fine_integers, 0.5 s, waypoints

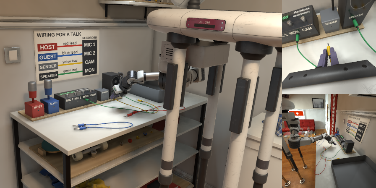R 780 -133 71, 71 1 -70, 0 -100 0, 11. Base. Camera -467 974 600, 65 -71 -29, -73 -69 5
77998,-13286,7086,-28949,-28,-12048,1068,0,0,0

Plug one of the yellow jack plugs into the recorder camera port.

82868,-6071,6395,-28950,-28,-12059,20,4,2,1
